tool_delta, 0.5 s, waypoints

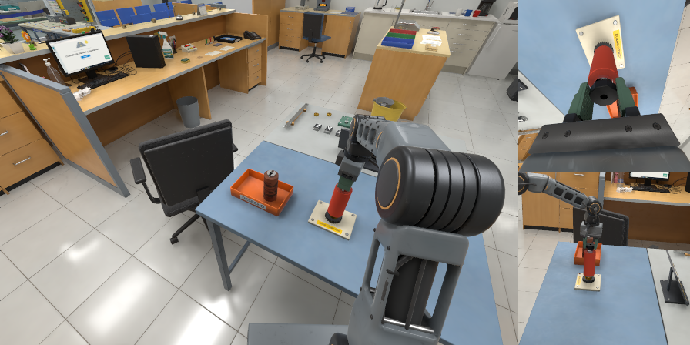R 276 491 498, 0 100 0, -56 0 -83, 38. Base. Camera 694, 0 67 74, 100 0 0

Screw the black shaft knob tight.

R499500500500500622490
